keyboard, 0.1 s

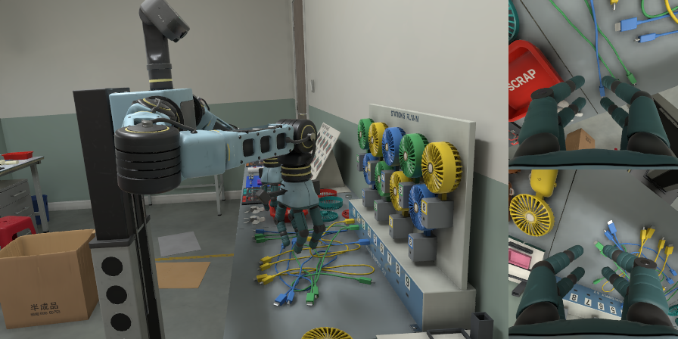R 72 326 757, 0 100 0, -47 0 88, 25, tips 19 -21 131, 19 21 131, -19 21 131, -19 -21 131. L 41 395 1222, 0 100 0, -47 0 -88, 22, tips 18 19 131, 19 -19 131, -19 -19 131, -19 19 131. Base. Camera 1288, -1 22 98, 100 7 0

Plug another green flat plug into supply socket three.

L> a5 f6 s7 q7
